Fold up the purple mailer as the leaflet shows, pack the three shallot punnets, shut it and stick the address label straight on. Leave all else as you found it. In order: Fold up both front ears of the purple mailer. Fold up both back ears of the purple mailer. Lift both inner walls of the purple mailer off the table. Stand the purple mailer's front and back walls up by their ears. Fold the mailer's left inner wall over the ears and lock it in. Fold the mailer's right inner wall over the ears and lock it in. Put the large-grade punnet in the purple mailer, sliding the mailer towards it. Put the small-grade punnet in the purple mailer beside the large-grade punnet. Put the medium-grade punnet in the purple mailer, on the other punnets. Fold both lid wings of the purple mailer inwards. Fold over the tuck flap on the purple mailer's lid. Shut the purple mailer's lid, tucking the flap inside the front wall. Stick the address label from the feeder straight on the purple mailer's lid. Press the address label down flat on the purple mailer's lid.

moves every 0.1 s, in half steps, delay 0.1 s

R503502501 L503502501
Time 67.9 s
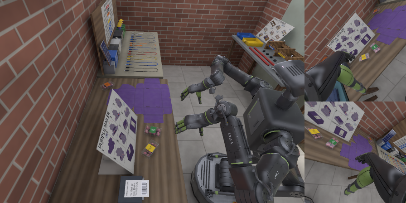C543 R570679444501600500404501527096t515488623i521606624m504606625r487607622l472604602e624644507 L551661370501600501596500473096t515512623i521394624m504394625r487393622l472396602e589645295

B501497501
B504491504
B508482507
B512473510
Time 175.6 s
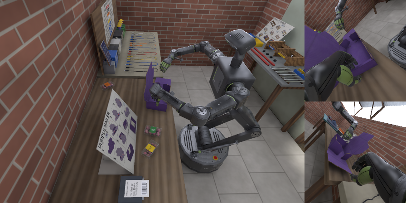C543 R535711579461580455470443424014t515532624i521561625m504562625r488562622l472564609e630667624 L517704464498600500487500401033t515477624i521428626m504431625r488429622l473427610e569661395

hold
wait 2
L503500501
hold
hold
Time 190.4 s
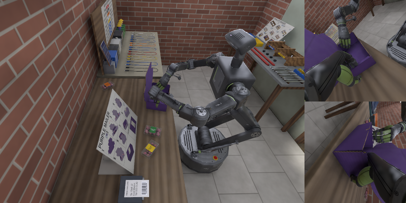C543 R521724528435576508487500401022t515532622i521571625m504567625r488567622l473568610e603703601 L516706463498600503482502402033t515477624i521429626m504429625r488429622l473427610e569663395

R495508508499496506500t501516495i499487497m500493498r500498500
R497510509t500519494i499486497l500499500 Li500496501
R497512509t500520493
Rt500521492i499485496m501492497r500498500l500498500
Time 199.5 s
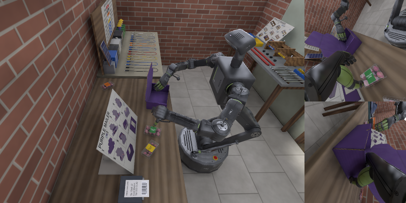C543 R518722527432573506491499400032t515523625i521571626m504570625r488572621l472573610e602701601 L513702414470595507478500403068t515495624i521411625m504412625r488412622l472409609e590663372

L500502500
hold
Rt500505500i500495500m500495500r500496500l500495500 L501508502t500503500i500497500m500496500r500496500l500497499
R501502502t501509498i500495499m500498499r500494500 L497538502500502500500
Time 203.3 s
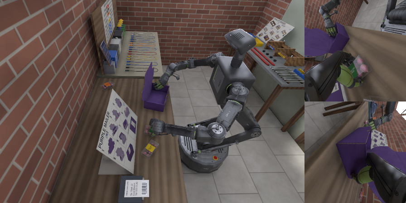C543 R518722529432573506491499400005t515536624i521557625m504556625r488555622l472554609e603700602 L511725415470595507476500403055t516488624i521418625m504418625r487419622l473422609e588671375

R501500497500498500500 L502436499
R499500487500496500500 L509410499e507464488
R497500469498494501500 L519412497e514460484
R495500456498492501500 L527424494e521466482
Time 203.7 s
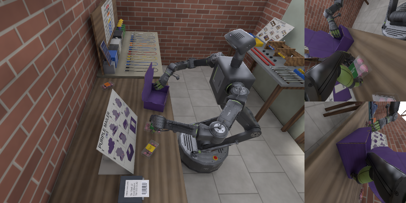C543 R517722527432573504493499400004t516537624i521557625m504556625r488554622l472554609e600701600 L512711415470595507476500403055t516489624i521419625m504419625r487419622l473422609e590664372

R493500448500490500500 L529432498
R492500446500490500500 L527448509500498500500
R493500445498490501500 L522466519500494500500
R493500445498490501500 L517482530500492500500
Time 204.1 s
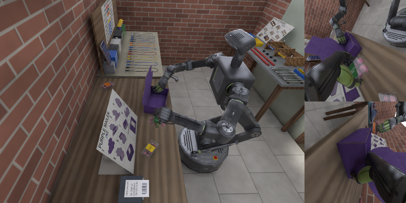C543 R515722515432573499500499400004t516537624i521557625m504556625r488554622l472554609e593703592 L518697415470595507477500403055t516489624i521419625m504419625r487419622l473422609e594660369

R493500445500490500500 L512494537502492499500
R492500446500490500500 L510500541502492499500
R492500446498490501500t499515495i500492497r500497498 L509502544500492500500t499482498
R493500445498490501500 L511500543500490500500
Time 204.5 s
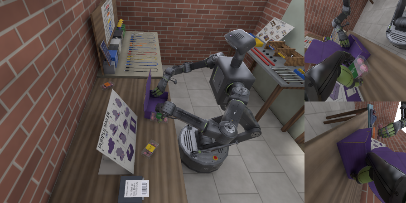C543 R513722503432573494508499400004t516537624i521557625m504556625r488554622l472554609e587704584 L520696423470595505484500401055t516489624i521419625m504419625r487419622l473422609e594660369

R493502445498490501500 L511500543501490502500
R493502445500488500500 L510500541501492502500
R494502447500488500500 L510502541500492500500
R495500458498492501500 L508500542500490500500e492488503
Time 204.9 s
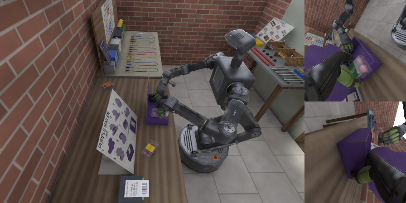C543 R511722488433573488518499402004t515537624i521557625m504556625r487554621l472554609e581703575 L522696434469595503492500400055t515489624i521419625m504419625r487419622l473422609e594660369

L510500541500490500500e492488503
R502500499 L511500543501492502500
L511502543501492502500
L511500543500492500500
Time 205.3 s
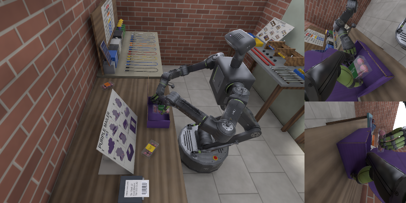C543 R510722486433573486519499402004t515537624i521557625m504556625r487554621l472554609e580703573 L524696443469595501499500400055t515489624i521419625m504419625r487419622l473422609e592659371

L510500541500490500500
L509500532500492500500
L505500516
L502500503
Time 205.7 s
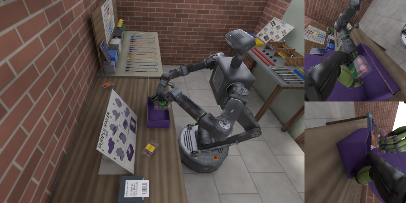C543 R510722486433573486519499402004t515537624i521557625m504556625r487554621l472554609e580703573 L525696449469595499504500400055t515489624i521419625m504419625r487419622l473422609e589658372

hold
hold
Rt499508497i500496498m500498499r500499500 L485506488
Rt500499500i500499500m500499500r500499500l501500500 L469514474500502500500
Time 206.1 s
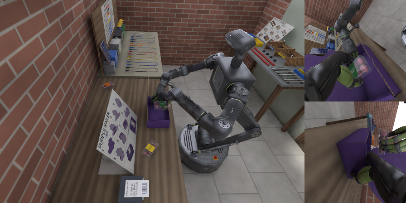C543 R511722486433573486519499402005t515536624i521557625m504556625r487554621l472554609e580703573 L524696448469595499504500400055t515489624i521419625m504419625r487419622l473422609e589659373

Rt500498500i500502500m500502500r500502500l500502500 L469524474
Rt500496500i500504500m500504500r500504500 L478532481
R503492501t500491500i500511500m500509500r500513500l499511500 L488546489
R507480500t499486500i500515500m500513500r500516500l499515501 L495558496
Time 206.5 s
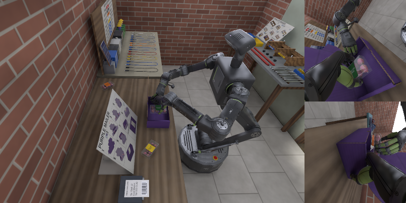C543 R511721486433573486519499402019t516529624i521565625m504562625r487563621l472561609e580703573 L518705443470595499503500400055t515489624i521419625m504419625r487419622l473422609e588662373

R513462501t500490500i500510500m500511500 L499562498e499518503
R515448502t500495500m500507500l500510500 L500562500e499518503
R519438504l501506499 L503558501501502502500e499518503
R524436508 L504554502e499520503
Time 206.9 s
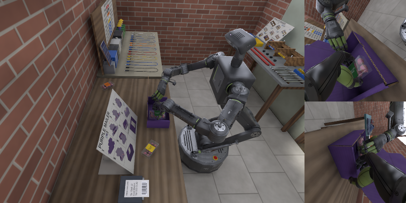C543 R514711486433573486519499402035t515521624i521572625m504571625r487572621l472573609e578699574 L518718443470595499503500400055t515489624i521419625m504419625r487419622l473422609e588667374

R526432519499506498500l501501500 L501540502e499514503
R529438534500512496500 L503534501e500508500
R528442551498520494500 L503518501e500504500
R528448558496522493500
